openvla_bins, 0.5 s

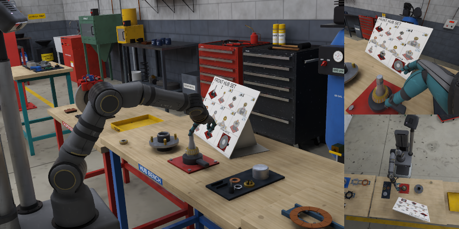R 108 64 1507, -25 68 68, 83 -20 51, 78, tips 13 -6 104, 17 85 105, 4 85 105. Base. Camera 639, -7 -96 -28

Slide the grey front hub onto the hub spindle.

80 124 203 87 112 89 211 128 133 129 128 124 128 128 125 128 128 128 128
